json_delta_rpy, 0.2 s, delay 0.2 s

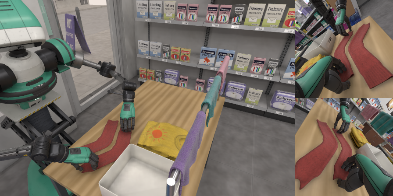R 543 -140 16, 4 5 -100, 54 84 6, 32, tips 15 23 124, 21 71 125, 4 71 125, -13 71 121, -28 74 109. L 556 140 16, 1 -4 -100, -41 91 -4, 32, tips 15 -23 125, 21 -70 125, 4 -71 125, -13 -71 121, -28 -73 110. Base. Camera 1003 -428 666, -40 74 -55, 88 47 -2

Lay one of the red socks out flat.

{"right": {"position": {"x": 1.1, "y": 2.7, "z": 0.0}, "grip": 0.18, "thumb": {"thumb_x": 0.3, "thumb_y": 8.8, "thumb_z": -1.9}, "index": {"index_x": 0.0, "index_y": -5.4, "index_z": -1.0}, "middle": {"middle_x": 0.0, "middle_y": -3.2, "middle_z": 0.0}, "ring": {"ring_x": 0.0, "ring_y": -1.2, "ring_z": 0.0}, "little": {"little_x": 0.0, "little_y": -1.2, "little_z": 0.0}}, "left": {"position": {"x": 0.2, "y": -2.2, "z": -0.1}, "grip": 0.17, "thumb": {"thumb_x": 1.1, "thumb_y": -6.7, "thumb_z": -1.1}, "index": {"index_x": 0.0, "index_y": 3.5, "index_z": -1.0}, "middle": {"middle_x": 0.0, "middle_y": 1.0, "middle_z": -1.0}, "little": {"little_x": -0.1, "little_y": 1.2, "little_z": 0.0}}}
